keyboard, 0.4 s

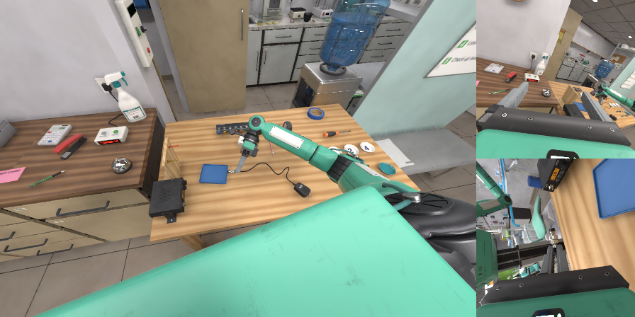R 2 573 374, -39 52 -75, 0 82 57, 6. L -681 309 7, 22 7 97, 96 -21 -21, 110. Base. Head -20 53. Camera 1531, 0 80 60, 100 0 0

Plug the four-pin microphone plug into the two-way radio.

R> a72 f13 s53 k11 q4 l1 x6
